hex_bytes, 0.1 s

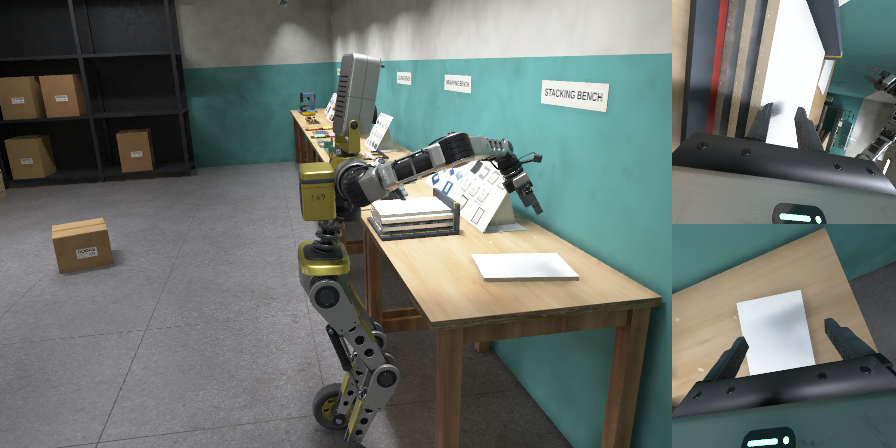R 608 471 1601, 50 86 -10, -5 -8 -100, 107. L 277 587 2223, 45 53 -72, 8 -82 -56, 32. Base. Camera 700, -1 30 95, 100 4 0

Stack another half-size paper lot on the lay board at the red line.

8008008008008008000678227CD7A980280080EABE800800800
